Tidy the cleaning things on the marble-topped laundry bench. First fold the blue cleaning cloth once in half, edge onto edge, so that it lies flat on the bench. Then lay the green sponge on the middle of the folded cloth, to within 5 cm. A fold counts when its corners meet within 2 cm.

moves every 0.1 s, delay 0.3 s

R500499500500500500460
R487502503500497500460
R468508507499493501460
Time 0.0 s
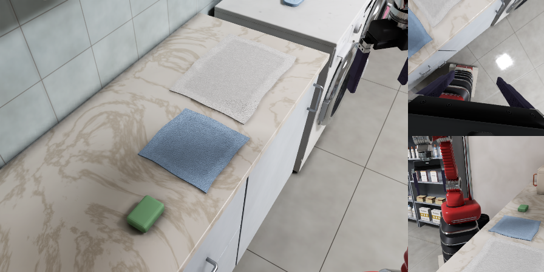C547 R602648433500600500597500523128

R455512510499490501500
R451513511499489502500
R451513511500489502460
R451514511500489502460
R452515510499489502460
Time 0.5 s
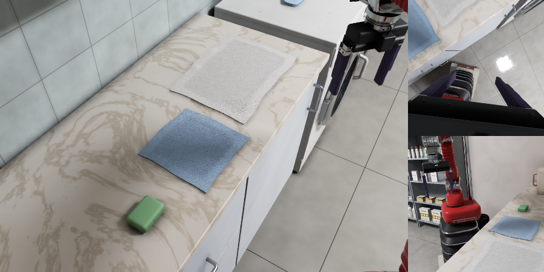C547 R586653437499600499593501536110

R452516511499490502468
R453516511499490502500
R453517510499489502500
R453518510500489502500
R454519510500489502500
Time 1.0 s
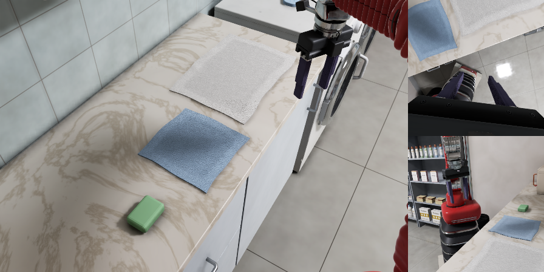C547 R563660442498600497586504551070

R455520510499489502500
R455522510499489502500
R456524509499489502500
R458526509500490502500
R460529509500490502500
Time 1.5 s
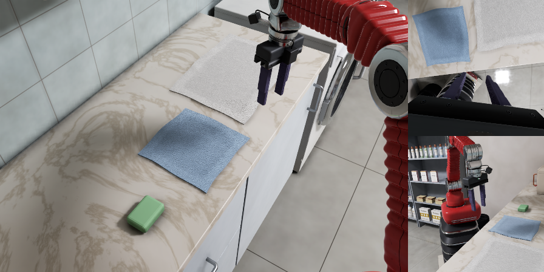C547 R536672447496600494572507569060

R462532508499489502500
R467535507499491502500
R473538506500494502500
R481536504501496501500
R490531502
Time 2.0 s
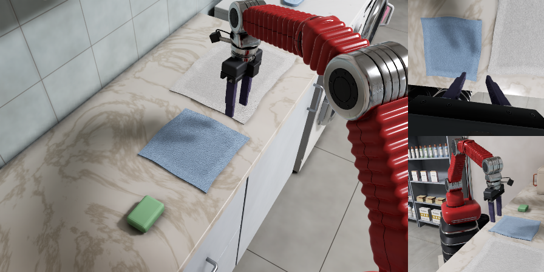C547 R516689452495599491557510581060

R496519500
hold
hold
hold
hold
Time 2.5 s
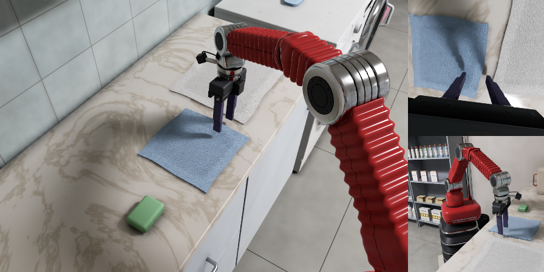C547 R510702453495599491554510583060

hold
R501498500
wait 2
R500498499
R499499500
R497501501
R496503501
R496503501
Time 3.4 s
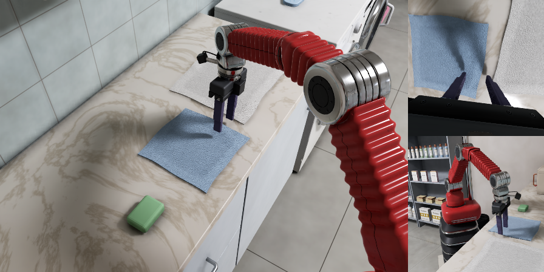C547 R510702453495599491554510583060

R497503501
R498504501499500501500
R499504500
R500505500
R500504500
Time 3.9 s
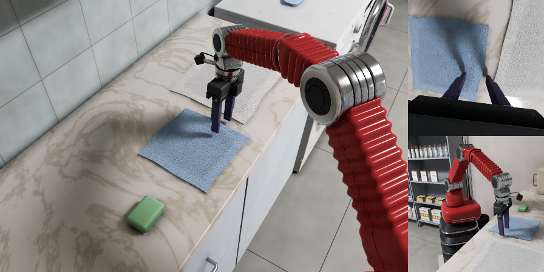C547 R508704454495599491554510583060

R501505500
R501504499
R500499499
hold
hold
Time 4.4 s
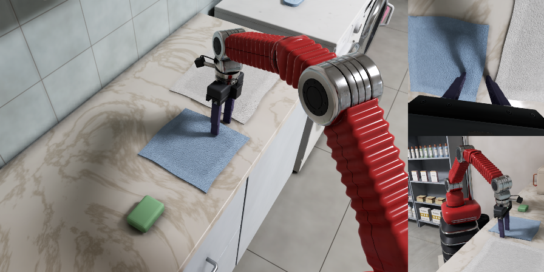C547 R508706454494599491554511583060

hold
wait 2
R498499494
R495500490501500499500
R494500490
R496500494499500500500
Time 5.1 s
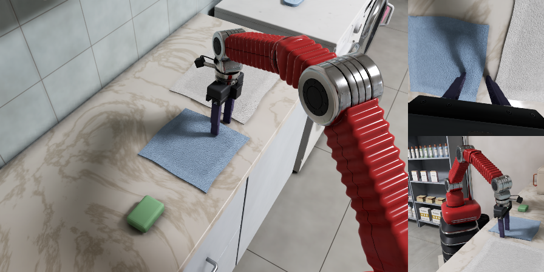C547 R508706453494599491554511583061

R498496496494501504500
R498493497490500508500
R500492499488500509500
R500492499487500509500
R500493499487500509500
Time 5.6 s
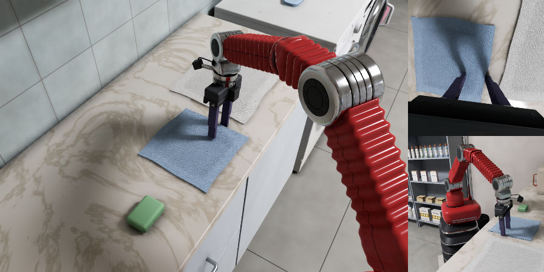C547 R506706450491599487555516582060

R500493500487500509460
R501494500487500509460
R501495500488500508460
R501496499492500505500
hold
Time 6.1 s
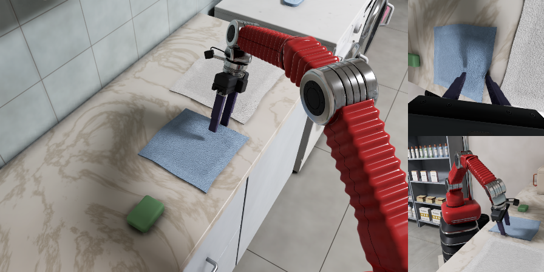C547 R506702450476590464550543576060

hold
hold
R500499500500500500460
R500499500500500500460
R500498500500500500467
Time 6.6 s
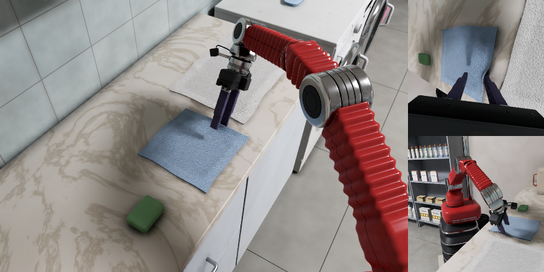C547 R506702450471585456547553571046

hold
hold
hold
hold
hold
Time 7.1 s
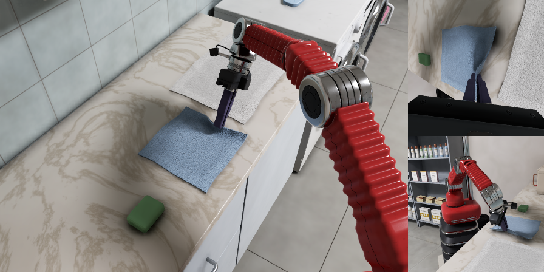C547 R506701450471585456547553571003

hold
R500500499
hold
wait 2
R498498499507500496500
R497496497513500492500
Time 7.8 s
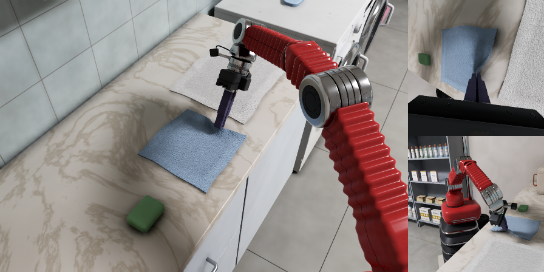C547 R506702450471585456547553571003

R497494495516499490500
R497496494516500489500
R496496493516500489500
R496496493516500489500
R496497493515500489500
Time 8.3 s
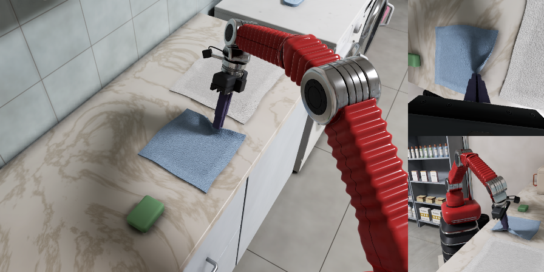C547 R505701449481594471551535579003

R496497492515500489500
R495496491516500489500
R495495490516500489500
R494496489515500489500
R493496487515500490500
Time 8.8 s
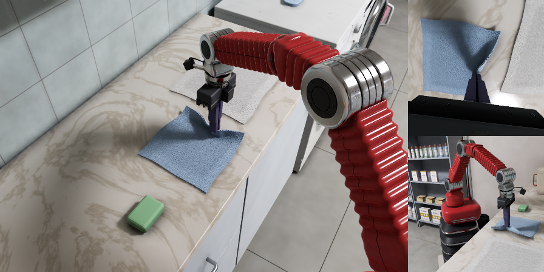C547 R503700445499600499555501584003

R493495486515500490500
R492494485516500489500
R488494482515500489500
R485492476514500491500
R481490470509500494500
